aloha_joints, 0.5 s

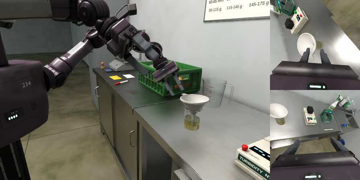R joints 152 -6 -120 70 -65 22 124, 610 53 1220, 76 -1 -65, 44 -73 53, 110. L joints -30 133 29 86 -36 28 47, 659 334 1058, 60 -25 -76, -80 -9 -60, 36. Torso joints 599. Camera 747 -391 1307, -35 88 -33, 93 36 -1
[-0.517, 2.319, 0.501, 1.506, -0.630, 0.496, 0.826, 0.33, 2.660, -0.103, -2.097, 1.213, -1.128, 0.391, 2.161, 1.00, 0.599]

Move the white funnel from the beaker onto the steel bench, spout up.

[-0.650, 2.347, 0.536, 1.472, -0.531, 0.425, 0.855, 0.24, 2.662, -0.102, -2.096, 1.215, -1.129, 0.391, 2.161, 1.00, 0.599]
